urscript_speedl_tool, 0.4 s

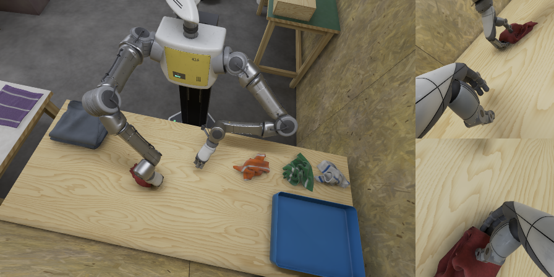R -239 1121 267, -51 84 19, 79 54 -29, 38, tips 14 23 134, 24 76 135, 6 77 135, -11 75 132. L 44 1071 364, 0 100 0, 55 0 83, 43, tips 14 -21 134, 25 -80 135, 6 -81 135, -11 -81 131. Base. Camera 1150, 7 90 42, 100 -8 0

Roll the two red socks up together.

speedl(in_tool([0.000, -0.002, 0.009, -0.04, 0.00, 0.00]), a=5) # right
rq_move(189) # right
set_thumb([0.003, 0.008, 0.000]) # right
set_index([0.000, -0.013, 0.000]) # right
set_middle([0.000, -0.013, 0.000]) # right
set_ring([0.000, -0.019, 0.000]) # right
speedl(in_tool([0.000, 0.000, 0.000, 0.00, 0.00, 0.00]), a=5) # left
rq_move(149) # left
set_thumb([0.000, 0.000, 0.000]) # left
set_index([0.000, 0.000, 0.000]) # left
set_middle([0.000, 0.000, 0.000]) # left
set_ring([0.000, 0.000, 0.000]) # left
set_base([0.000, 0.000, 0.000])
